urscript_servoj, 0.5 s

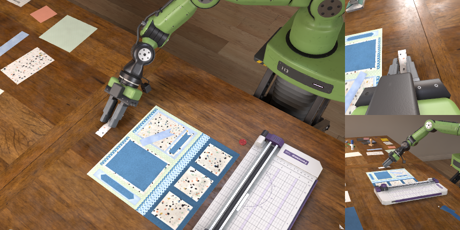R joints 57 81 15 63 -27 6 -49, 539 -367 18, 77 0 -63, 0 -100 0, 23. Torso joints 196. Camera 984 236 957, -48 -39 -79, -61 79 -2
servoj([1.0012, 1.4183, 0.2579, 1.0980, -0.4748, 0.0972, -0.8510])
rq_move(193)
set_torso([0.196])

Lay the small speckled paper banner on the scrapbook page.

servoj([1.0026, 1.3875, 0.2585, 1.1264, -0.4736, 0.1031, -0.8411])
rq_move(195)
